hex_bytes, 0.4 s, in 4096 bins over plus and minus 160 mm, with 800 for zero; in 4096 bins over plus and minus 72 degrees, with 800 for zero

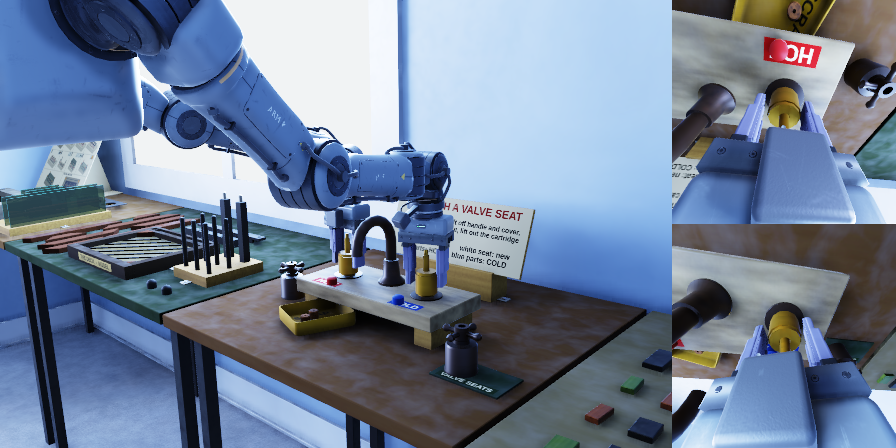R 159 389 1185, 0 100 0, 89 0 -46, 52. L 13 389 1333, 0 100 0, -68 0 74, 52. Base. Camera 496, -1 23 97, 100 4 0

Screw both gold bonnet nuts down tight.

8008008007FD8022B071F8028077FF8057FB2AE71F800800800
